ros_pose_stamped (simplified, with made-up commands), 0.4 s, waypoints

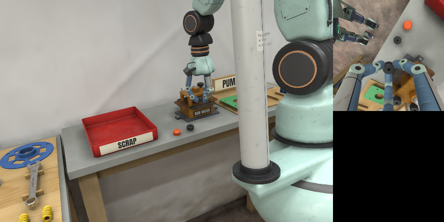R 302 84 105, -2 0 -100, 100 4 -2, 19, tips 0 -17 146, 16 9 146, -15 9 146. Base. Camera -411 515 408, 86 -35 -38, -41 -91 -9
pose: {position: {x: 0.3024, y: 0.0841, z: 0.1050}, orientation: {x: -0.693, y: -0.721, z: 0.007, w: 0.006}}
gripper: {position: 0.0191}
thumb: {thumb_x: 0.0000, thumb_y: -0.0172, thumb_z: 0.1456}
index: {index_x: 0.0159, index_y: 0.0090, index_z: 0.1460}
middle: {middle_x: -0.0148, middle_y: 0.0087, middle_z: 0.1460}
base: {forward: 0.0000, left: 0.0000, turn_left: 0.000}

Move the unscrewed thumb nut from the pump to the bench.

pose: {position: {x: 0.3015, y: 0.0843, z: 0.0241}, orientation: {x: -0.712, y: -0.702, z: 0.005, w: 0.002}}
gripper: {position: 0.0045}
thumb: {thumb_x: 0.0000, thumb_y: -0.0005, thumb_z: 0.1367}
index: {index_x: -0.0070, index_y: -0.0032, index_z: 0.1320}
middle: {middle_x: 0.0080, middle_y: -0.0042, middle_z: 0.1321}
